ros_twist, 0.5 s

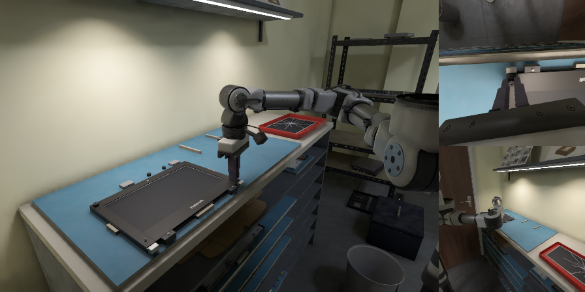R 642 -40 41, 0 0 -100, -6 100 0, 11. Base. Camera 345 513 376, 49 -79 -36, -85 -52 -2

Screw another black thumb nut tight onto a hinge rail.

twist: {linear: {x: 0.000, y: 0.000, z: 0.000}, angular: {x: 0.00, y: 0.00, z: -2.25}}
gripper: {position: 0.007}
cmd_vel: {linear: {x: 0.000, y: 0.000}, angular: {z: 0.000}}
